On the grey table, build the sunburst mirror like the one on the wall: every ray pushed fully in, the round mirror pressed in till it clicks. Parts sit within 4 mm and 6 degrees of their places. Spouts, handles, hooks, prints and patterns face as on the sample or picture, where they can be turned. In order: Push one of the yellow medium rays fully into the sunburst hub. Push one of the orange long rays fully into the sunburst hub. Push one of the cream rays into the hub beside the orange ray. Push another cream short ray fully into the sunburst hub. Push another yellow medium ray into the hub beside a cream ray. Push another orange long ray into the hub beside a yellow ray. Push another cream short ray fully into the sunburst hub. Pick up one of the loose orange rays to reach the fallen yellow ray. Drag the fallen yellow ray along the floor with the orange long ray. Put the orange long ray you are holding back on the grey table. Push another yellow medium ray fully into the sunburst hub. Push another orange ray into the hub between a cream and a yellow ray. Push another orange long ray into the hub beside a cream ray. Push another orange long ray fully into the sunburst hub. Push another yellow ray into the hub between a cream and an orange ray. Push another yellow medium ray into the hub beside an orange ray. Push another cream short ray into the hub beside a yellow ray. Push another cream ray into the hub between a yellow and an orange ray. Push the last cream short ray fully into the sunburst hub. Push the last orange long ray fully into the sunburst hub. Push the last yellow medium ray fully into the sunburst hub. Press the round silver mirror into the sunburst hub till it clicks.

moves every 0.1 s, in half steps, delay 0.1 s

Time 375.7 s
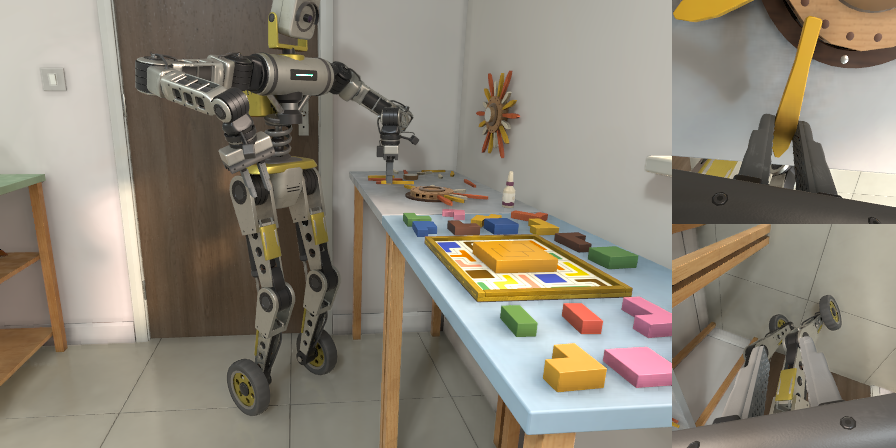C515 R457550526520592534419535454028e390483551 L545566648500600501496501400018e562514720

L479526470
L492528488
L498522498
L498514500
hold
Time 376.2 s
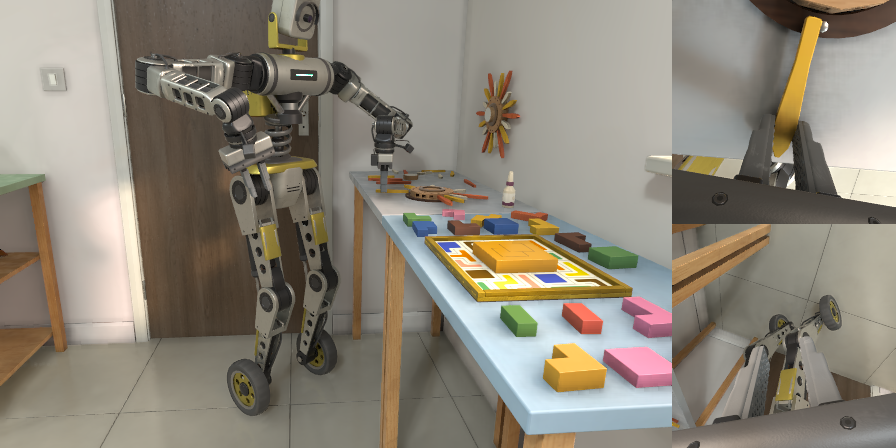C515 R457550526520592534419535454028e390483551 L541572642500600501496501400017e560521711

L500502500
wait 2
L504500501
L508500499500498500500
L514500498
L520498499498498498500
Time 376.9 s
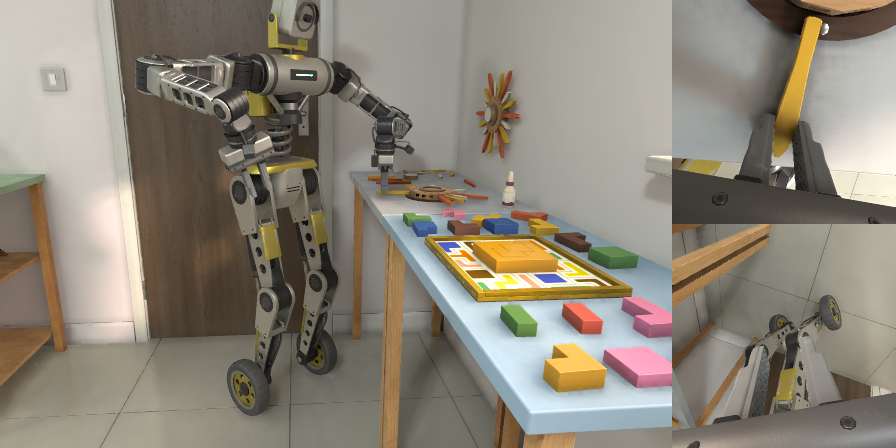C515 R457550526520592534419535454028e390483551 L541573642500600501496501400017e560521711

L522498500
L525500498
L533500499
L531500499
L527500498
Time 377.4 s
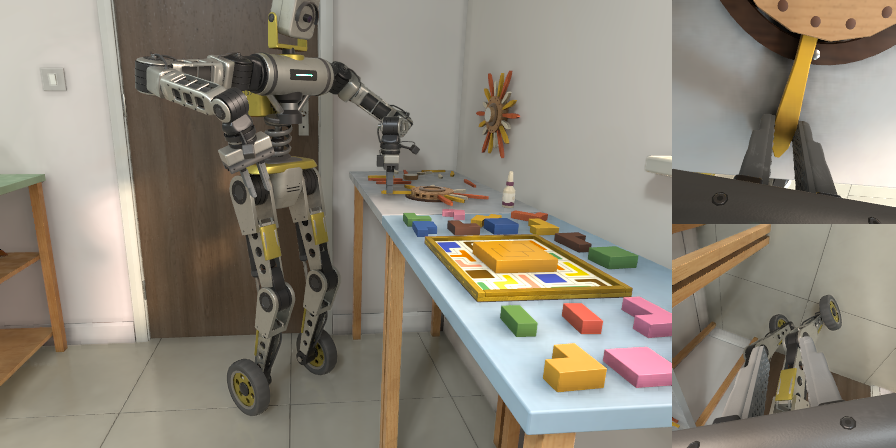C515 R457550526520592534419535454028e390483551 L546573642500600500497500400017e561519712

L527500498501498496500
L529498499
L533498499501498494500
L535498500499496492500
L528500501
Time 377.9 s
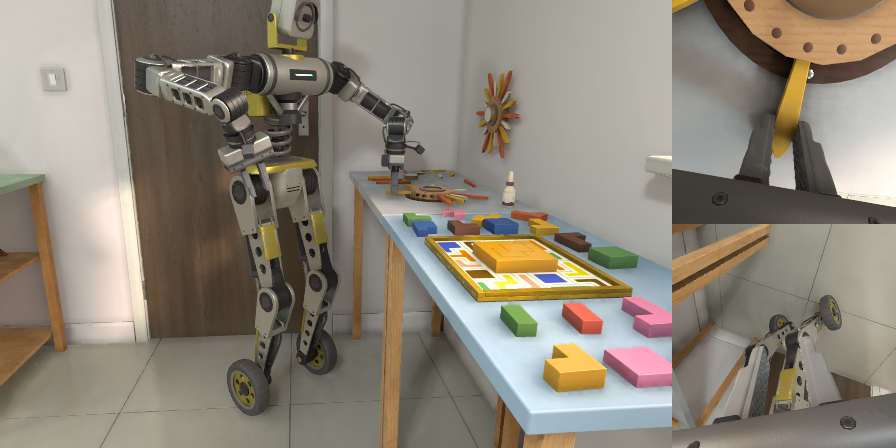C515 R456550526521592534419536454028e390483551 L550572641499600500497500400018e562518712

hold
hold
L512500500501498496500
L504500501500500498510
L502500500500500498507
hold
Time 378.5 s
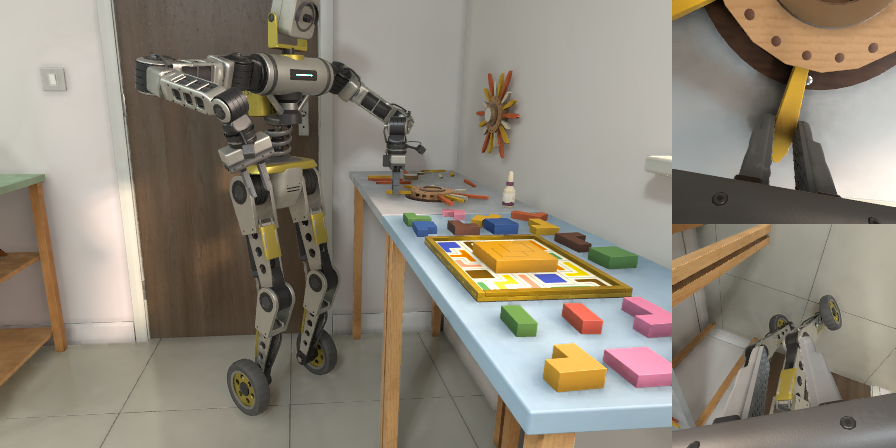C515 R457550526520592534419535454028e390483551 L551572641500600500498500400028e562518713

hold
L500498500500500500500
L500492500
L500482500
L505470505500494500500
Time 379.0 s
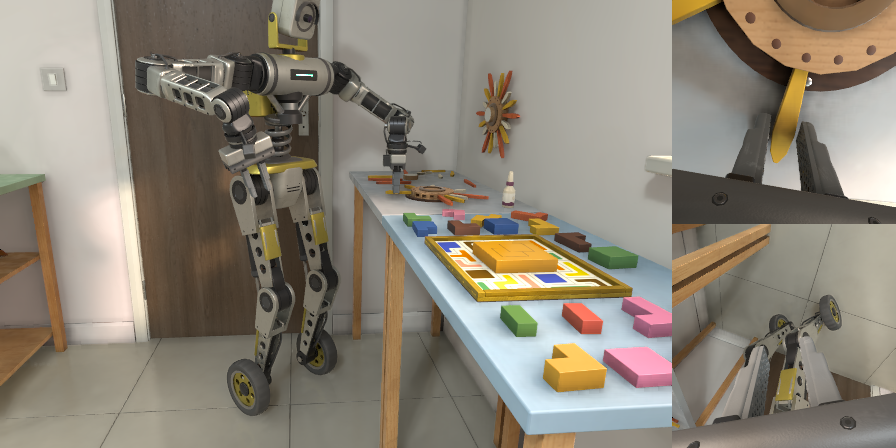C515 R457550526520592534419535454028e390483551 L551572641500600500498500400024e562518713

L512466512500488500524
L523476522500478500500
L533488530500468500500
L546498542500464500500
L556500552500462500500
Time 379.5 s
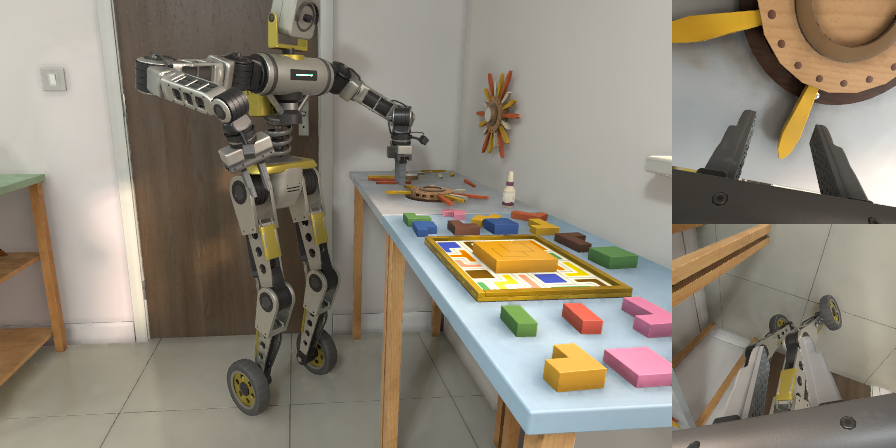C515 R457550526520592534419535454028e390483551 L556565646500600500514500401048e563514717

L565500562500462500500
L570500565500462500500
L572500567500460500500
L574500567500460500500
L574500567500462500500
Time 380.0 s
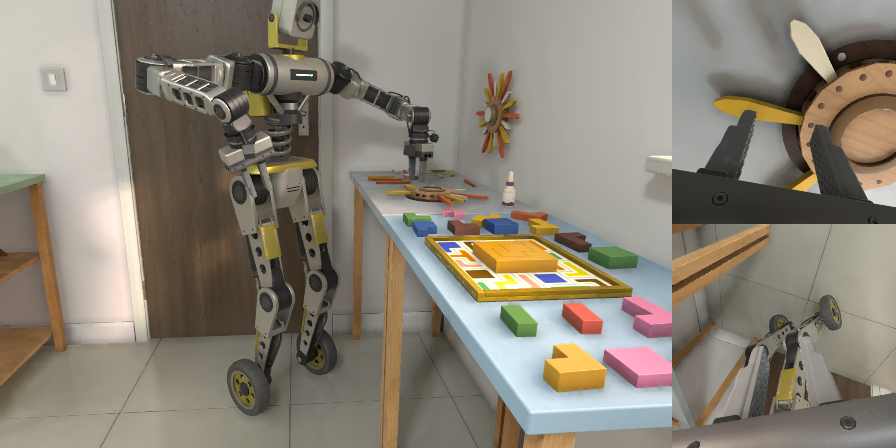C515 R457550526520592534419535454028e390483551 L573565662500600500548500412048e561504733

L572502567500462500500
L572500567500462500500
L572500567500462500500
L574500567500462498500
L572500567502462498500
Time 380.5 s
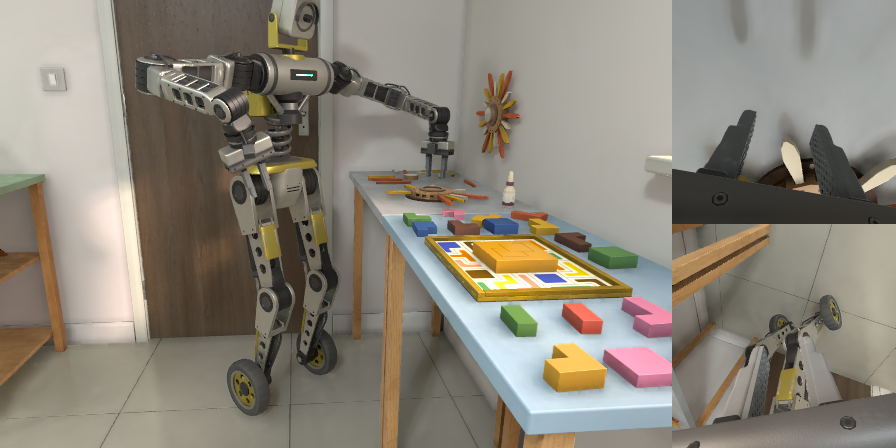C515 R457550526520592534419535454028e390483551 L593565680499600500576500436048e559495742

L572500567500462500500
L572500567500462500500
L572500567500462500500
L569500562500462500500
L560504555500462498500
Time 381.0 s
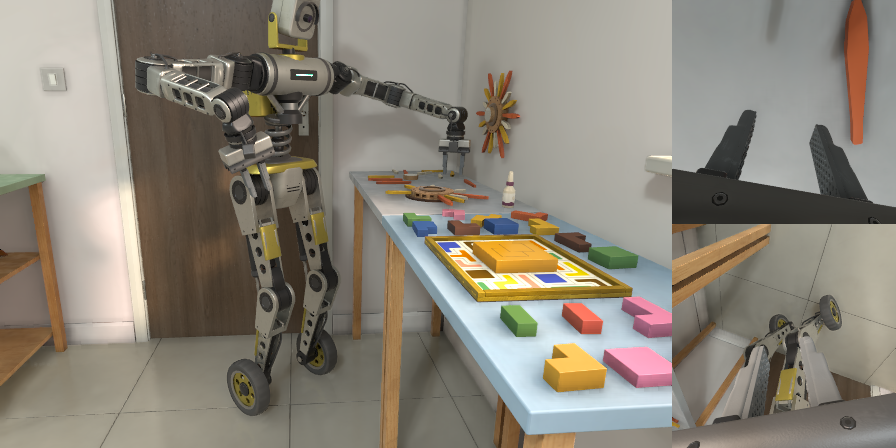C515 R457550526520592534419535454028e390483551 L611565697499600500593501464048e559493742

L549510545502462498500
L539516535502466500500
L528518525500474500500
L516516515500484498500
L507510507500492498500
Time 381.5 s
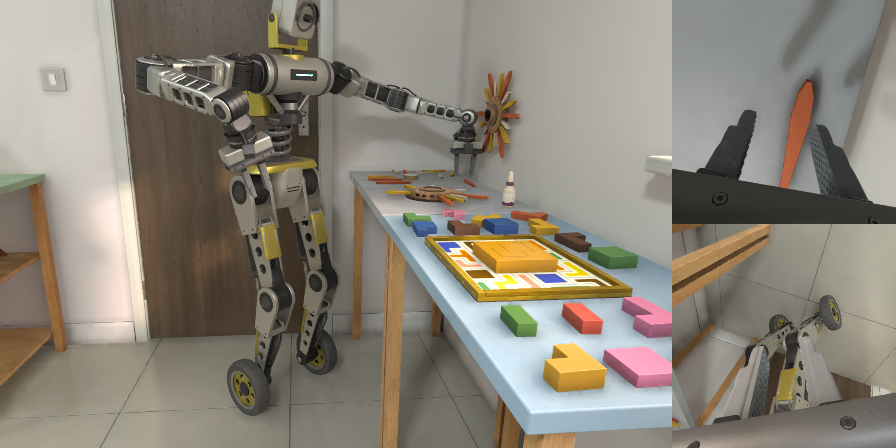C515 R457550526520592534419535454028e390483551 L626568710499600500600501499048e561498737

hold
hold
hold
hold
L498514498
L499526496
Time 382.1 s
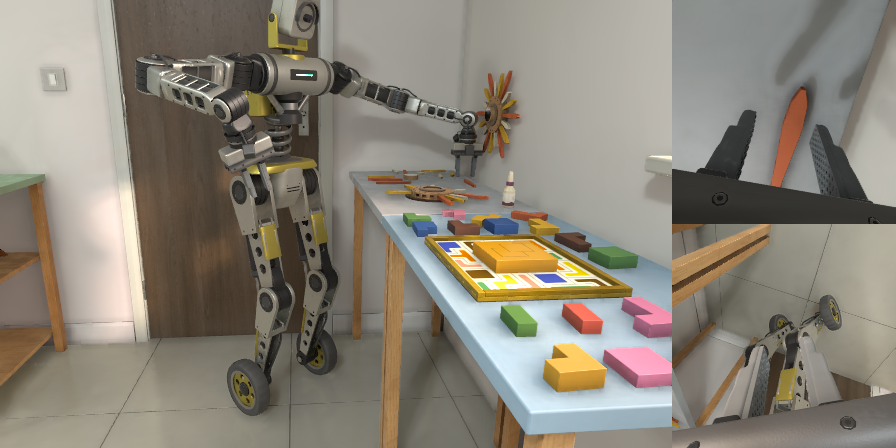C515 R457550526520592534419535454028e390483551 L627570711500600500600500502048e561498736

L500526498
L502518500
L500510500
hold
hold
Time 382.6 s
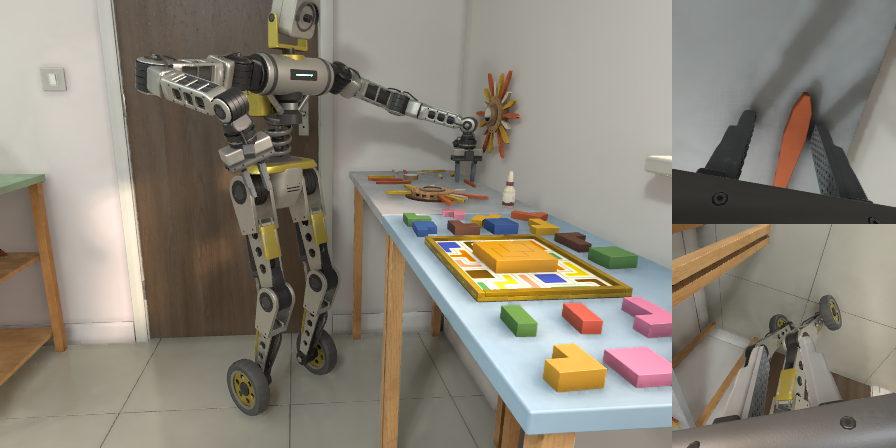C515 R457550526520592534419535454028e390483551 L627575710500600500600500502048e561501735

L500498500500500500466
hold
hold
hold
hold
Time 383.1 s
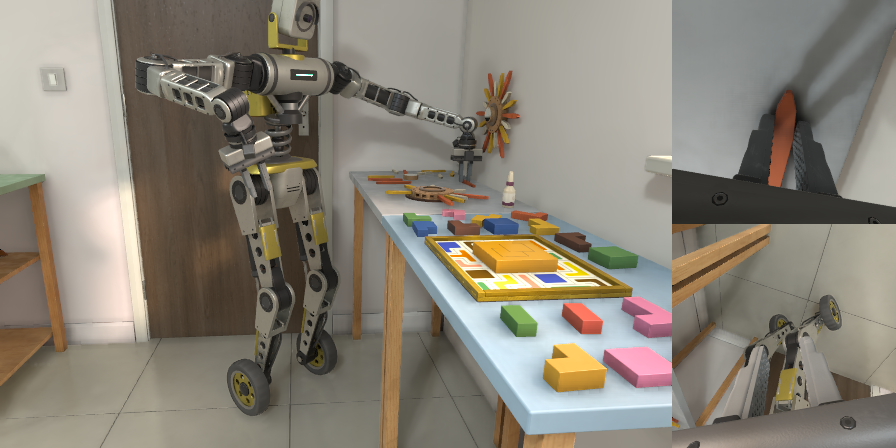C515 R457550526520592534419535454028e390483551 L627575710500600500600500502018e561501735

L500490500
L498478498
L489464494
L474456487500498500500
L449466477
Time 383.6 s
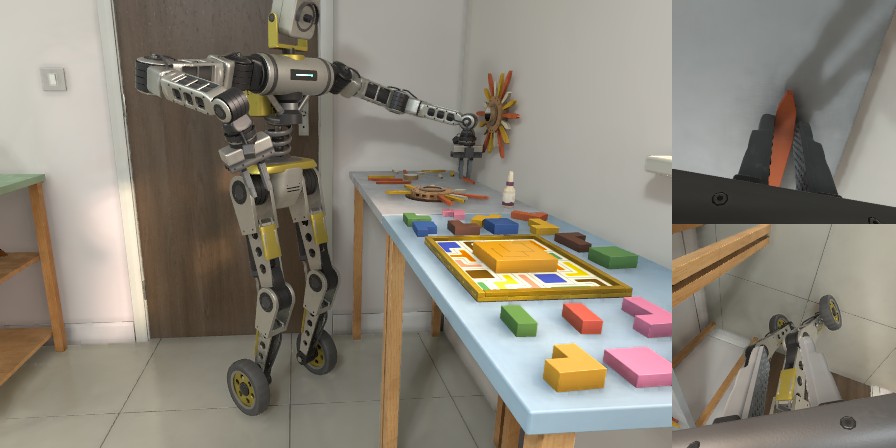C515 R457550526520592534419535454028e390483551 L626570709500600500600500502018e561498737

L427482465500496500500
L412492457500494502500
L402498453500494502500
L398502452500494502500
L398502452500492502500
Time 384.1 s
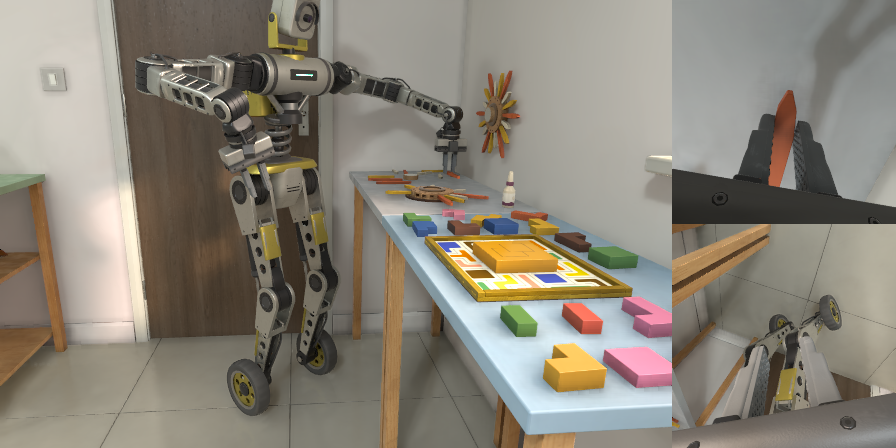C515 R457550526520592534419535454028e390483551 L606565700500600500600500506018e556487747

L400502453500492502500
L406504456500494500490
L421510462498496500500
L440520472
L465526482
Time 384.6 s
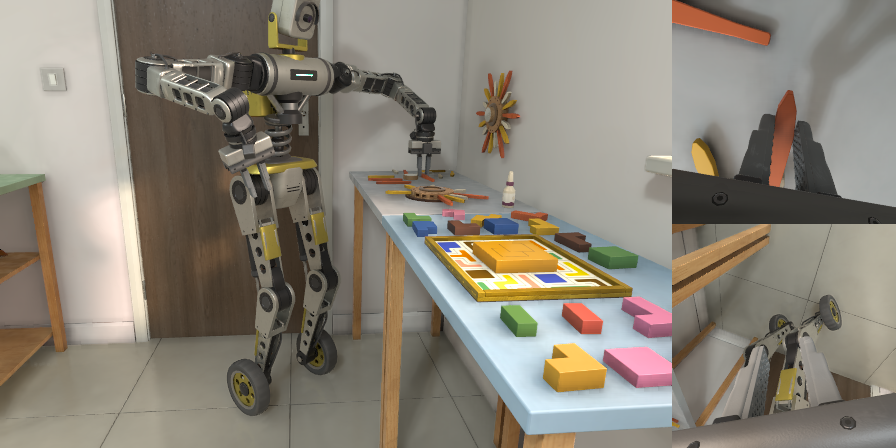C515 R457550526520592534419535454028e390483551 L580566689500600500599500512018e554483750

L485528491
L494522497
L500514500
hold
L500502500
